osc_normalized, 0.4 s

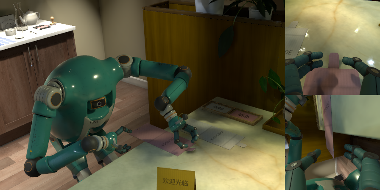R 367 -27 779, 2 94 -34, -1 -34 -94, 60, tips 0 -39 145, 12 38 146, -12 38 146. L 639 115 782, 73 -1 -68, 0 -100 1, 43, tips 0 31 130, 12 -29 130, -12 -29 130. Base. Camera 1488 -1017 1687, -65 64 -41, 72 69 -7

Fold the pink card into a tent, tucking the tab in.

[0.000, 0.000, 0.000, 0.000, 0.000, 0.000, 0.05, 0.000, 0.000, 0.000, 0.000, 0.000, 0.000, 0.000, 0.000, 0.000, 0.030, 0.075, 0.092, -0.383, 0.247, 0.392, 0.31, 0.000, 0.000, 0.000, 0.000, 0.000, 0.000, 0.000, 0.000, 0.000, 0.000, 0.000, 0.000]
